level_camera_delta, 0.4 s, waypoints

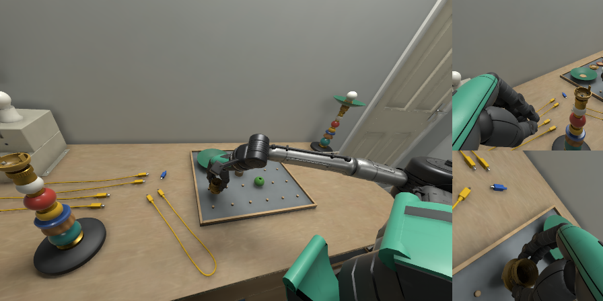R 29 395 388, 0 100 1, -62 -1 79, 30, tips 14 23 124, 25 68 126, 7 68 125, -10 42 57, -22 42 51. L -458 154 126, 59 79 19, -1 25 -97, 0, tips 14 -43 124, 22 -52 126, 4 -52 125, -12 -51 122, -28 -53 109. Base. Head -41 24. Camera 471, 9 56 83, 99 -15 0

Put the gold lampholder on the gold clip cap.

R494404495500500500486t505536487i496481494m499483493r500500500l501499501 L500500500502499501500t501496499i499503499m500499500r500499500l500500500 B500500500
